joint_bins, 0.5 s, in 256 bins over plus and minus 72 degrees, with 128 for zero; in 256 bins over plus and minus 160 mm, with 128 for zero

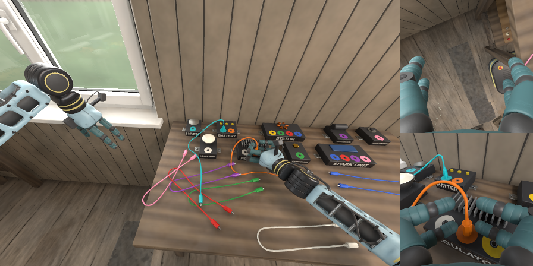R joints 16 55 -39 112 -3 -18 147, 584 -184 65, 88 41 -23, 42 -91 0, 23, tips 19 -20 109, 19 19 109, -19 19 109, -19 -19 109. L joints 65 70 -47 100 84 -100 95, 490 377 162, 16 -6 -98, -35 -94 0, 112, tips 19 66 131, 19 -66 131, -19 -66 131, -19 66 131. Torso joints 642. Base. Camera 137 7 528, 73 6 -68, 8 -100 0

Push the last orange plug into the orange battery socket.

116 137 138 139 127 127 132 51 128 129 128 128 126 129 128 126 127 128 129 128 128 128 128 128 128 128 128 255 128 128 128 128 128 128 128 128 128 128 128 128 128 128 128 128
